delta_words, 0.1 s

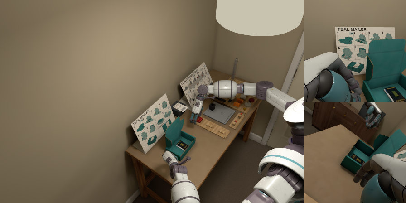R 261 1397 1320, -1 100 -1, -60 -1 -80, 76, tips 21 10 153, 30 106 154, 6 107 155. L 38 1350 920, 25 81 53, 76 18 -63, 0, tips 21 -50 152, 30 -64 154, 6 -63 154. Base. Camera 1493, -5 66 75, 100 8 0

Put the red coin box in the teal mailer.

R right 19 down 12 away 51 ccw 1t500500500i500500500m500501500 L up 1t501497499i501501500m500501500 B500500500
